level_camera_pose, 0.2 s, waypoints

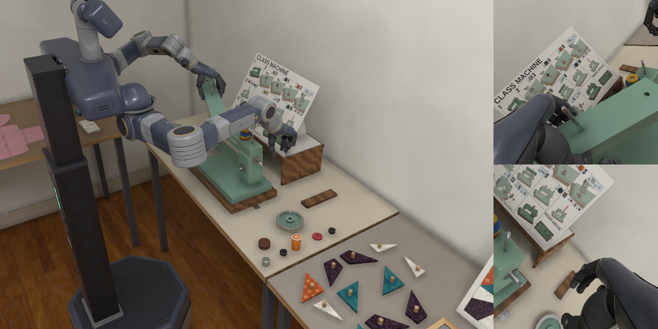R 117 829 1319, -1 100 0, 69 1 73, 39, tips 15 20 125, 23 73 125, 6 73 125, -10 40 66, -21 39 59. L -129 763 1615, 10 99 -5, -97 8 -21, 50, tips 16 -14 124, 21 -78 126, 4 -78 125, -12 -78 122, -27 -77 109. Base. Camera 1879, 0 56 83, 100 -1 0
R529707580499600500569501573039t500500500i500500500m500500500r500500500l500500500 L468691654510599495403508479050t500500500i500500500m500500500r500500500l500500500 B500500500

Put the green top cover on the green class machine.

Ri501501500m500501500l500500499 L478687647510599491407507465035t498460488i500522496m501513497r501505499l500503500
